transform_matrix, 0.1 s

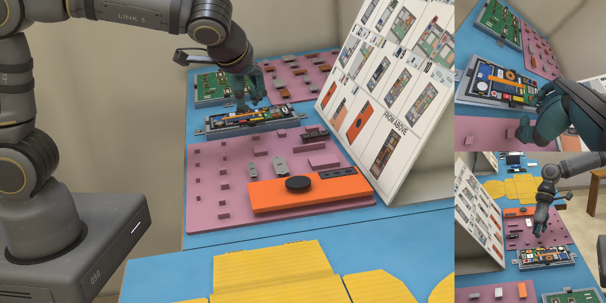R 420 206 55, 0 1 -100, 26 97 1, 11, tips 15 23 90, 14 56 91, 6 36 62. Base. Camera 667 -633 352, -32 86 -39, 95 28 -14
matrix: -0.966 0.258 0.001 0.420 0.258 0.966 0.014 0.206 0.003 0.014 -1.000 0.055; gripper: 0.011; thumb: 0.015 0.023 0.090; index: 0.014 0.056 0.091; middle: 0.006 0.036 0.062
base: 0.000 0.000 0.000

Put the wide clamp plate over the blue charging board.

matrix: -0.887 0.461 0.005 0.440 0.461 0.887 0.013 0.170 0.002 0.014 -1.000 0.055; thumb: 0.014 0.022 0.091; index: 0.014 0.056 0.092
